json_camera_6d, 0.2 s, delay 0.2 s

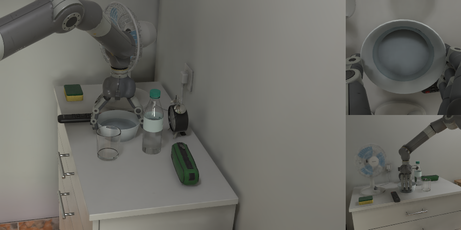R -190 22 2013, -6 90 44, -100 -7 -1, 152, tips 0 -91 177, 30 76 179, 0 88 179, -30 77 178. Camera 967, 7 -90 -44
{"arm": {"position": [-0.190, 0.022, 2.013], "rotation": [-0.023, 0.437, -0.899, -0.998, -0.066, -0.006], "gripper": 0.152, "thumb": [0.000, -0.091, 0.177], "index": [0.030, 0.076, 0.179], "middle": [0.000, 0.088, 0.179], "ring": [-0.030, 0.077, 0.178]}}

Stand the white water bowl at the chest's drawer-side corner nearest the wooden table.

{"arm": {"position": [-0.197, -0.005, 1.994], "rotation": [-0.023, 0.436, -0.899, -0.997, -0.072, -0.009], "gripper": 0.141, "thumb": [0.000, -0.066, 0.184], "index": [0.030, 0.064, 0.181], "middle": [0.000, 0.075, 0.183], "ring": [-0.030, 0.065, 0.181]}}
